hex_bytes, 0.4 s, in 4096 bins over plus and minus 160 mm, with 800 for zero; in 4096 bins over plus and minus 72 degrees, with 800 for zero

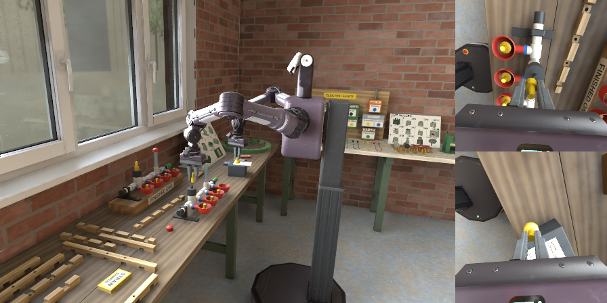R 71 543 1850, 0 100 0, -83 0 56, 11. L -152 525 1413, 1 100 0, -95 1 32, 20. Base. Camera 692, 1 27 96, 100 -2 0

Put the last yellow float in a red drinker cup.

7FF7F57FA800800800FFF7FF857847800800800FFF800800800
